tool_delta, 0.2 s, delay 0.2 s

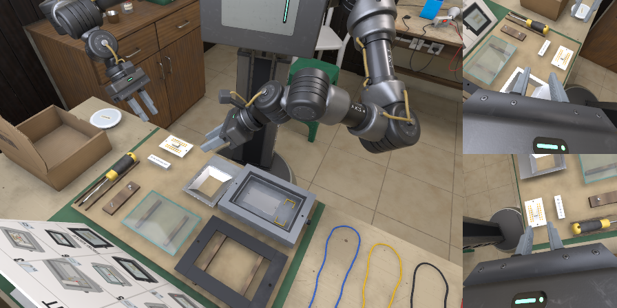R -227 523 633, 49 82 -29, -51 0 -86, 28. L -46 509 509, -73 67 8, 20 11 97, 38. Base. Camera 651, 2 74 68, 100 -3 0

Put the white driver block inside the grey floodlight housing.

R500500500500500500500 L553504593477485514500
